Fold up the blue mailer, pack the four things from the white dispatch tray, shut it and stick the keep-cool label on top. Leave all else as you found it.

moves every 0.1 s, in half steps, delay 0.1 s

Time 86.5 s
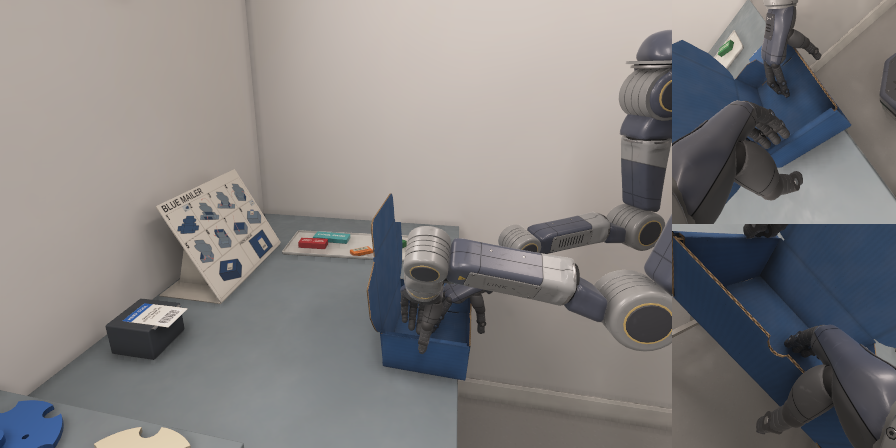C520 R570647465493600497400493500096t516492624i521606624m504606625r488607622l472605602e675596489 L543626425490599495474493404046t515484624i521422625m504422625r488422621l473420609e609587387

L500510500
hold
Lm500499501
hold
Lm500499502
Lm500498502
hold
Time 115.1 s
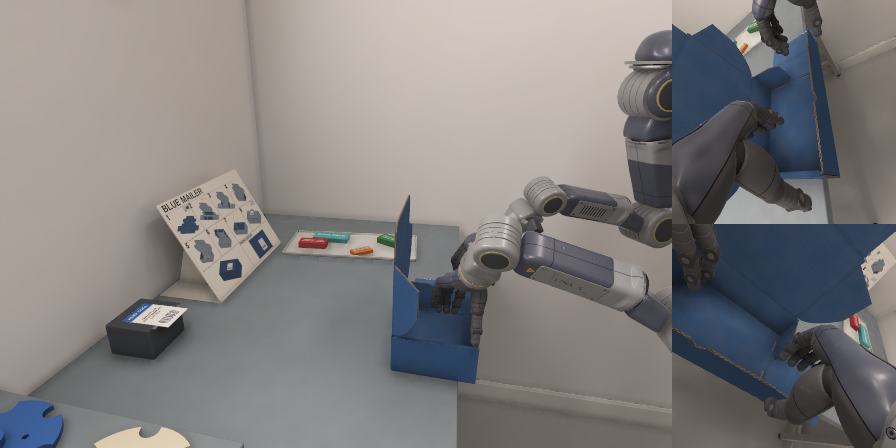C520 R584622482494600502404493526052t515514624i521580626m504581625r488581622l473582609e689593488 L563620431497600497523498403096t515512623i521395624m504394625r487394621l473400604e637596388

R523502565504502511500e550486498 L520496523506442496500l499496498
R518500549502502510500 L520500523504442497500
R510500521 L521504526501442498500
R503500504 L517508524500446500500
L513516520501454503500
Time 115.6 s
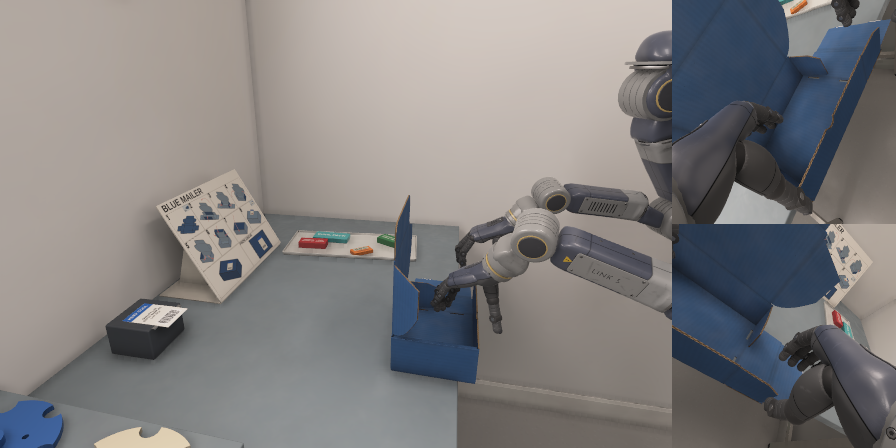C520 R588623494486599504405486526052t515514624i521580626m504581625r488581622l473582609e697591488 L568621438501600500571499430096t515512623i521394624m504394625r487394621l472396602e649596383

L509528513502468501500
L507540508500484500500
L504548504
L501552503
L499552502
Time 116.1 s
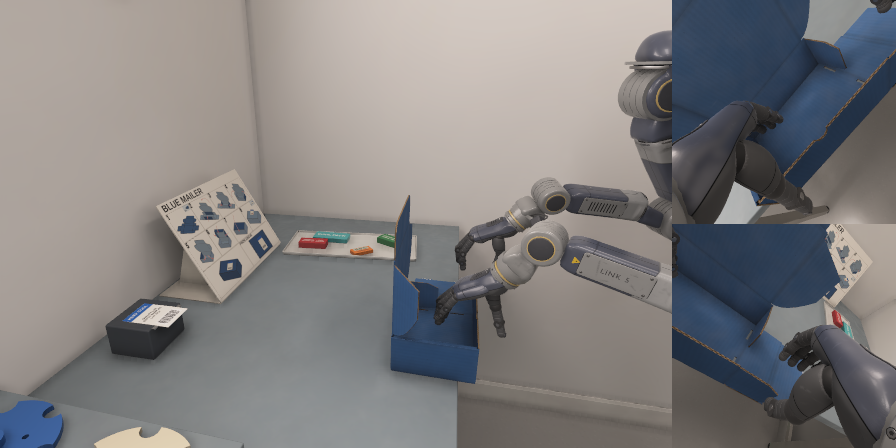C520 R588623493487599504405486526052t515514624i521580626m504581625r488581622l473582609e697591488 L570631441500600500584500445096t515512623i521394624m504394625r487394621l472395602e652595381

L499550502
L499546502
L499540502
L499538502
L497538501
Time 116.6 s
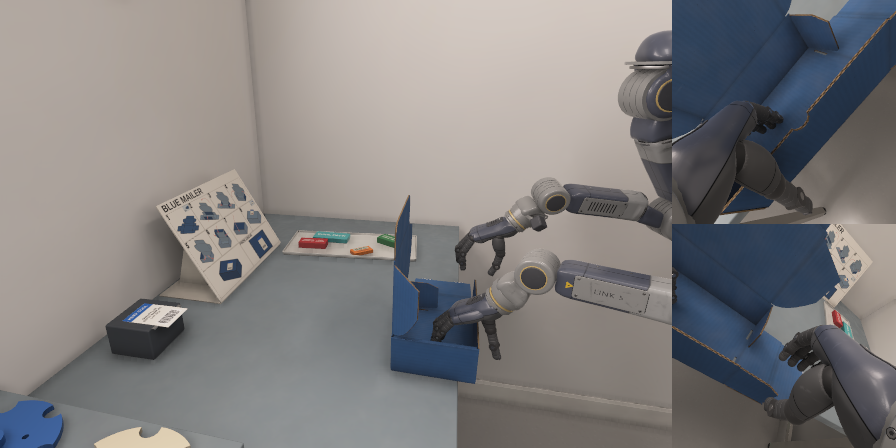C520 R588623493487599504405486526052t515514624i521580626m504581625r488581622l473582609e697591488 L569644442500600500584500445096t515512623i521394624m504394625r487394621l472395602e652595381

L499528502
L504522497
hold
L504520497m500497502
hold
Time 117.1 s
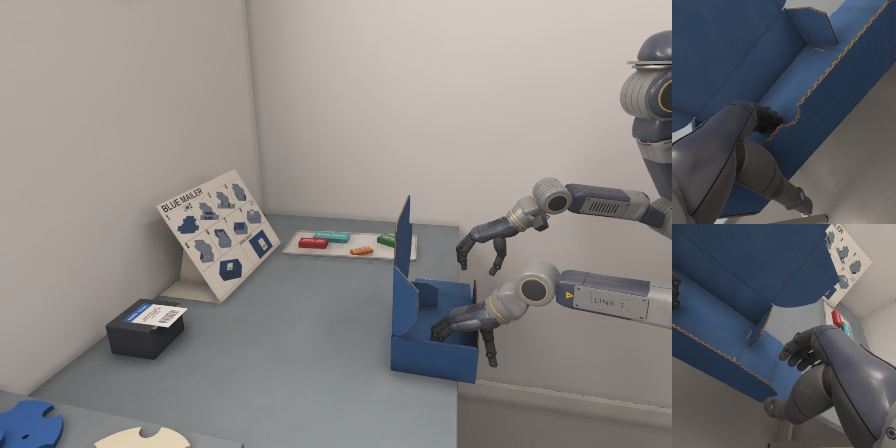C520 R588623493486599504405486526052t515514624i521580626m504581625r488581622l473582609e697591488 L568647443496600502584504445096t515512623i521394624m504396624r487394621l472395602e653595380

Lm499495502
R497500501
Lm499494501
hold
Lm500493501
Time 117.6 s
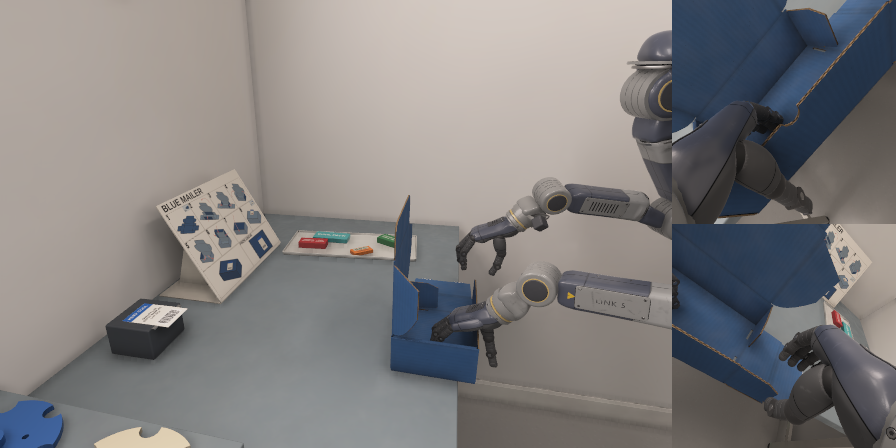C520 R588623493486599504405486526052t515514624i521580626m504581625r488581622l473582609e697591488 L568646443496600502584505445096t515512623i521394624m504396626r487394621l472395602e653595380

hold
Lm500492501
R496508500 Lm500492500
R493544501 Lm500492500
R488578501 Lm500491499
R474572512497500501500
R458544521493498501500 Lm500498500
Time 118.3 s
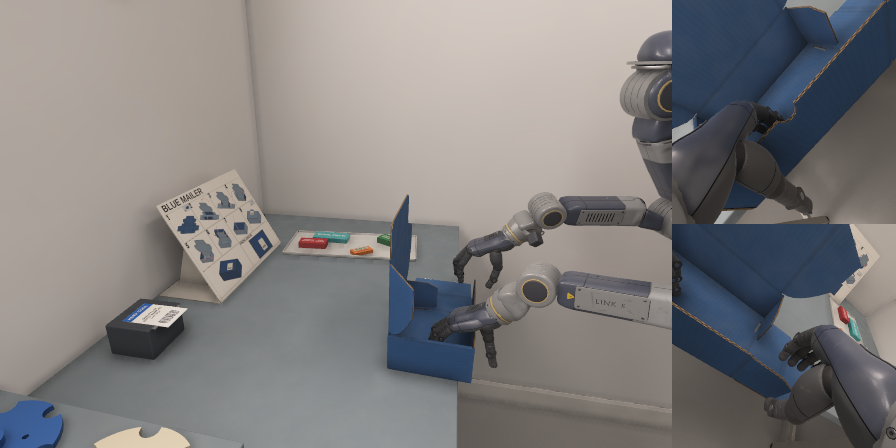C520 R586635494486599503405486527052t515514624i521580626m504581625r488581622l473582609e695591487 L568647443496600502584505445096t515512623i521394624m504389625r487394621l472395602e653595380

R441520520491498500500 Lm500499501
R428506509488498496500 Lm500501501
R426500492487500494500 Lm500502501
R432500470487500491500 Lm501505502
R446502451489500486500 Lm501506502
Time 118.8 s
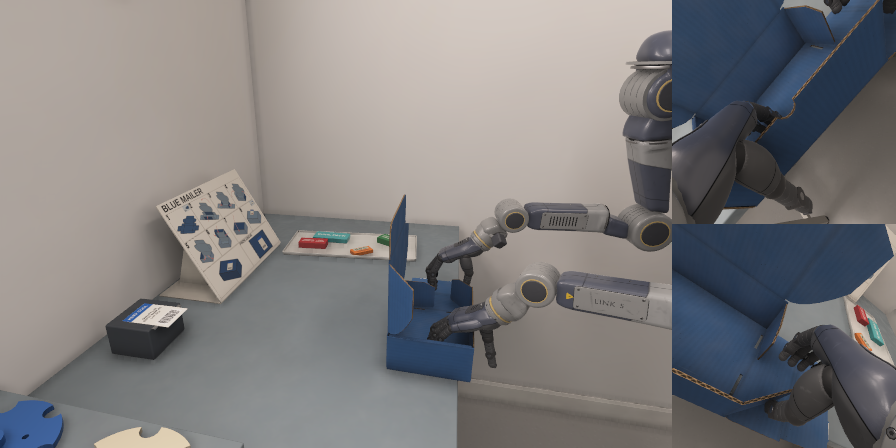C520 R568638494491599492404493527054t513512624i521580626m504581625r488581622l473582609e675596487 L568647443496600502584505445096t515512623i521394624m503387624r487394621l472395602e653595380

R462504436492500480500t502502500 Lm501507502
R482506428498500477500 Lm501508503
R503508428504500475500t503502500 Lm501509503
R525508432509498478500 Lm501510503
R538500443513498482500 Lm501510503
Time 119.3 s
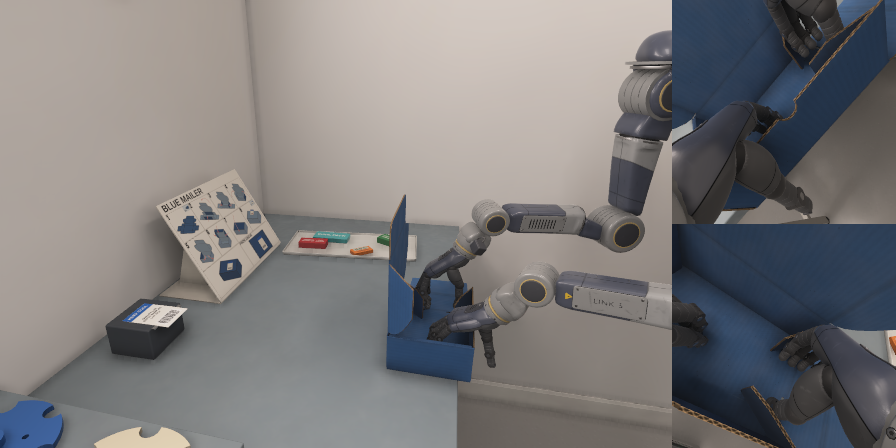C520 R566640476512599491404514526051t515515624i521580626m504581625r488581622l473582609e661596487 L567647443496600502584505445096t515512623i521394624m504389624r487394621l472395602e653595380

R518462478513498497500 Lm500511503
R495426511506500514500t501493501i500503500m500503501r500504500l500504500 Lm500510503
R504418527505500525500t501483500i500512500m500512500r500512500l500508500
R529432530506498528500t500473499i500520500m500520500r500520500l500513497 Lm500510502
R559464539505494530500t500473497i500522499m500522500r500521500l500514495 Lm500510502
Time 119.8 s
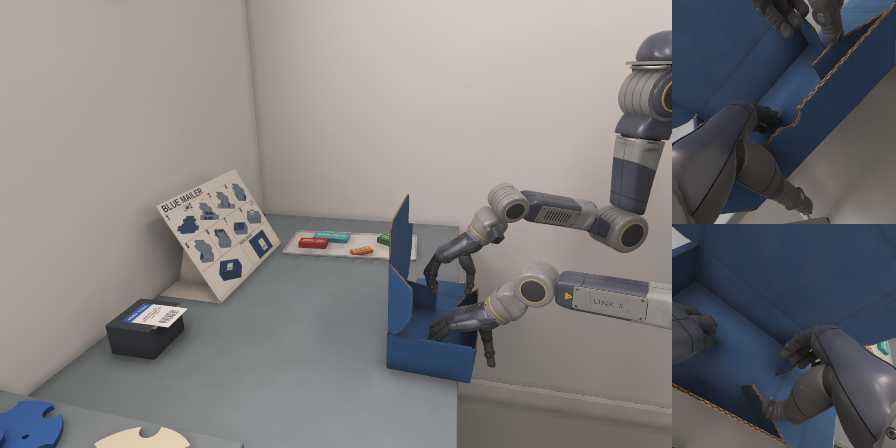C520 R570624477499600500403499526076t517501625i521592626m504591626r488592622l472591608e668596488 L567647443496600502584505445096t515512623i521394624m504392625r487394621l472395602e653595380

R582494550504492529500t499485498l500511495 Lm500510502
R594508554503494530500t499496499r500507499 Lm500511503
R596510555503494530500l499506497
R596512555504492529500t499502501 Lm500511503
R592516553504492529500
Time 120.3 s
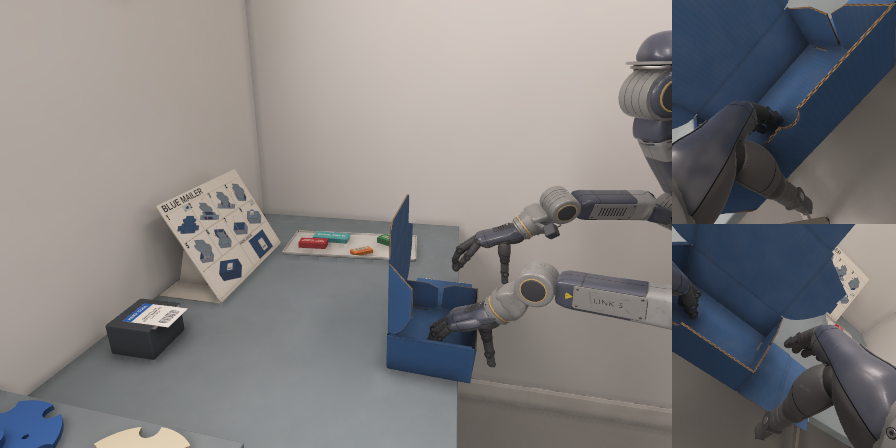C520 R593624491472596502406472519096t515487623i521605625m504606626r488606621l472604603e710584491 L567647443496600502584505445096t515512623i521394624m504392625r487394621l472395602e653595380

R580532542504494533500 Lm500512502
R563552530504496538500 Lm500513502
R542574510504496540500
R525588495507498544500
R515588487508500542500 Lm501513502
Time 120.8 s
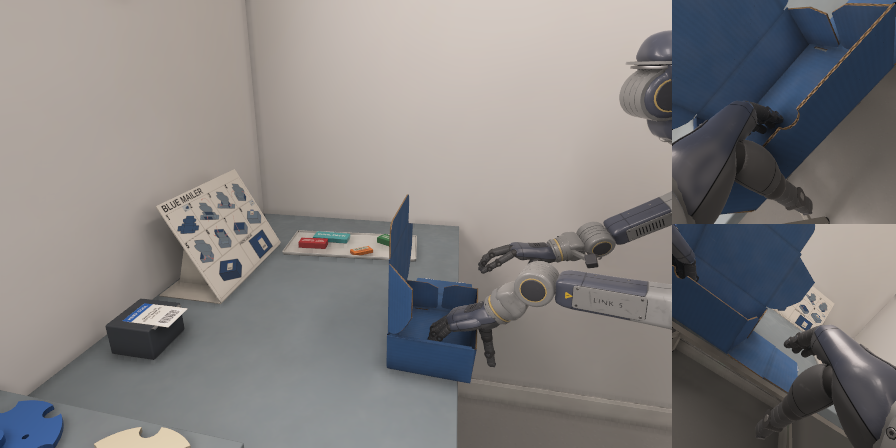C520 R607639497439579505422439513096t515488623i521605625m504606626r488607621l472604602e722574479 L567647443496600502584505445096t515512623i521394624m504392625r487394621l472395602e653595380

R511580487505500538500 Lm501514502
R507572490504500533500
R505546494503500521500
Lm500514503
R501502498 Lm500514503
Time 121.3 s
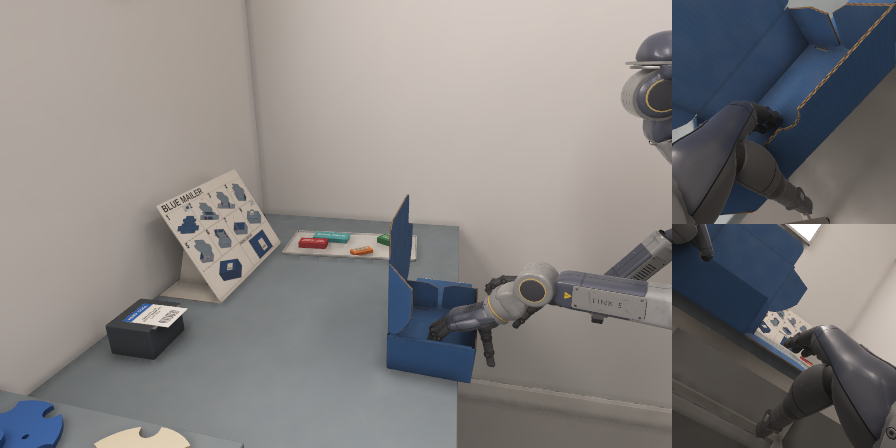C520 R608653495421561508440421510096t515488623i521605625m504606626r488607621l472604602e709584476 L567647443496600502584505445096t515512623i521394624m504393625r487394621l472395602e653595380

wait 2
Lm500515502
hold
R501500498
Lm501515502
hold
Lm501515502
